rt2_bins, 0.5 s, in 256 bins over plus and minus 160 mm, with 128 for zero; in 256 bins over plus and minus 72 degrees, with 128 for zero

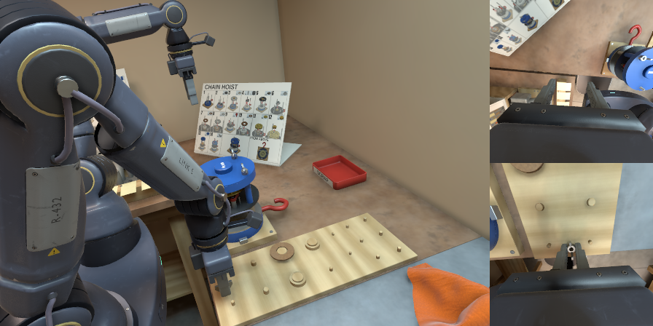R 308 -105 29, 0 0 -100, 0 -100 0, 15. L 370 346 314, 0 0 -100, 1 -100 0, 62. Base. Camera 300 -563 525, 18 87 -45, 95 -28 -16

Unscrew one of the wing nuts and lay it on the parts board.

0 128 128 125 128 128 128 186 128 128 128 128 128 128 112 128 128 128
